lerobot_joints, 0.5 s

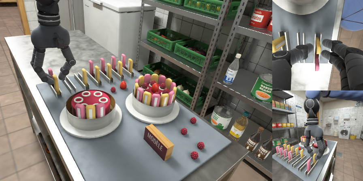R joints 107 4 -111 111 -64 11 23, 570 160 87, -5 1 -100, -99 10 5, 19, tips 0 -22 177, 15 20 178, -15 20 179. Torso joints 650. Base. Camera 370 -438 434, 59 59 -55, 74 -66 9
{"j1.pos": 106.9, "j2.pos": 3.7, "j3.pos": -111.1, "j4.pos": 111.5, "j5.pos": -64.4, "j6.pos": 10.8, "j7.pos": 22.7, "grip.pos": 13, "thumb_x.pos": 0.0, "thumb_y.pos": -21.6, "thumb_z.pos": 176.8, "index_x.pos": 15.2, "index_y.pos": 20.3, "index_z.pos": 178.4, "middle_x.pos": -15.2, "middle_y.pos": 20.3, "middle_z.pos": 178.5, "t1.pos": 649.7, "forward.pos": 0.0, "left.pos": 0.0, "turn_left.pos": 0.0}

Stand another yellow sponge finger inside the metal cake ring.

{"j1.pos": 106.9, "j2.pos": 3.7, "j3.pos": -111.1, "j4.pos": 111.6, "j5.pos": -64.4, "j6.pos": 10.7, "j7.pos": 22.8, "grip.pos": 5, "thumb_x.pos": 0.0, "thumb_y.pos": -15.6, "thumb_z.pos": 176.8, "index_x.pos": 15.2, "index_y.pos": 14.3, "index_z.pos": 178.4, "middle_x.pos": -15.2, "middle_y.pos": 14.3, "middle_z.pos": 178.5, "t1.pos": 649.8, "forward.pos": 0.0, "left.pos": 0.0, "turn_left.pos": 0.0}
